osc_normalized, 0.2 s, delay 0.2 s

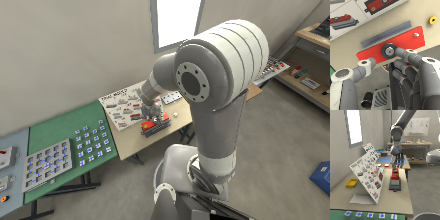R 334 310 172, 0 0 -100, 22 -98 0, 42, tips 0 -34 176, 30 31 178, 0 32 179, -30 31 178. Base. Camera 8 169 859, 51 9 -85, 17 -99 0

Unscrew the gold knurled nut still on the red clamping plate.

[-0.070, 0.075, -0.066, -0.003, -0.005, -0.155, 0.44, 0.000, 0.000, 0.000, 0.000, 0.000, 0.000, 0.000, 0.000, 0.000, 0.000, 0.000, 0.000, 0.000, 0.000, 0.000]
